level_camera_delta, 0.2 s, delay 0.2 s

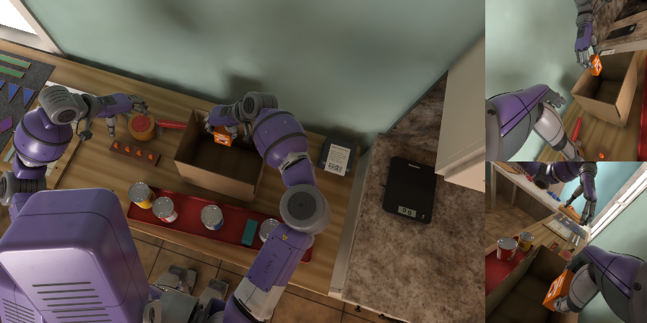R -57 903 423, 0 100 -1, -95 0 31, 49, tips 15 14 125, 20 78 125, 4 78 125, -13 72 122. L -329 851 430, 0 100 0, -77 0 -64, 96, tips 16 12 123, 21 -106 124, 4 -107 126, -13 -107 122. Base. Camera 1219, 1 94 34, 100 -1 0

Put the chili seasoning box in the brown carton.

R502594503501500501485t500515498i501491499m500495499 L501500500t500500500i500500500m500500500r500500500 B500500500
